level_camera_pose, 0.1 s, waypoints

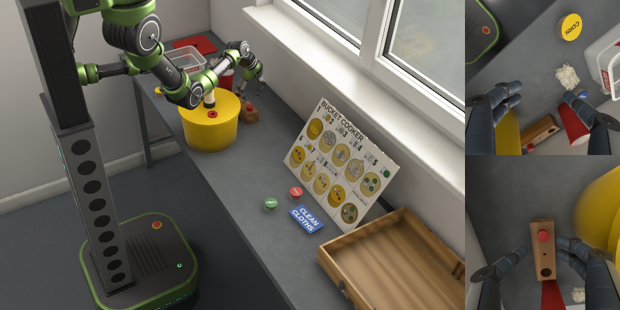R 68 1220 1688, -4 100 -2, -88 -4 -47, 44, tips 0 -31 146, 12 30 147, -12 30 147. L -267 1235 1772, 27 94 22, 22 -28 93, 65, tips 0 41 145, 12 -40 147, -12 -40 147. Base. Camera 2152, 0 68 73, 100 1 0
R517805672496600498412496453044t500500500i500500500m500500500 L433809693527594522522472593065t500500500i500500500m500500500 B500500500

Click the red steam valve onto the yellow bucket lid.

R517806672496600498412495453044i500499500 L433808693527594522522471593064
